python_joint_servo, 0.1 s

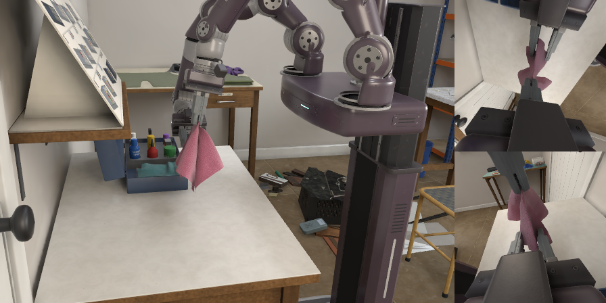R joints 6 46 46 75 -99 -70 11, 429 -20 167, 2 93 -37, 100 -1 4, 30. L joints -32 23 21 102 -26 32 -35, 426 24 257, 20 15 -97, -98 -1 -20, 2. Torso joints 797. Base. Camera 612 1099 574, -23 -91 -35, -97 23 3
right.servo_j([0.105, 0.810, 0.807, 1.307, -1.735, -1.220, 0.184])
right.gripper.move(0.030)
left.servo_j([-0.553, 0.397, 0.361, 1.786, -0.459, 0.553, -0.605])
left.gripper.move(0.002)
torso.move(0.797)
base.move(0.000, 0.000, 0.000)

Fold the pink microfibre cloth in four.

right.servo_j([0.098, 0.716, 0.803, 1.375, -1.768, -1.122, 0.227])
left.gripper.move(0.001)
